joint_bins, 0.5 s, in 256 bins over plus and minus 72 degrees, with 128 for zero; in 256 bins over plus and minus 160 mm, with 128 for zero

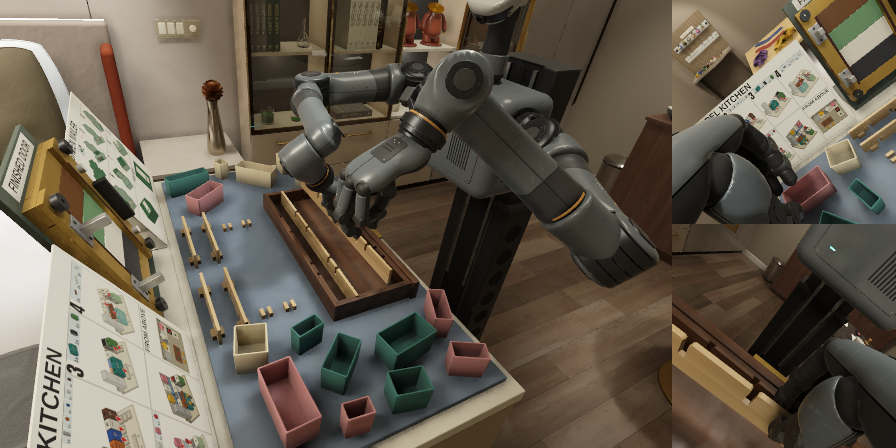R joints 79 34 -69 95 125 -105 -102, 416 -4 99, -8 -3 -100, -100 -6 8, 0, tips 16 38 123, 24 55 125, 6 55 124, -14 43 56. L joints 40 71 -7 120 69 -97 41, 553 303 310, 0 0 -100, -100 0 0, 15, tips 17 -31 123, 25 -63 124, 6 -63 125, -13 -41 66. Torso joints 660. Base. Camera 826 705 632, -41 -72 -56, -89 45 7

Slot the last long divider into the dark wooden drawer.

126 130 128 130 126 132 128 0 128 128 128 128 128 128 128 128 128 128 128 128 128 128 128 128 128 128 128 42 128 128 128 128 128 128 128 128 128 128 128 128 128 128 128 128
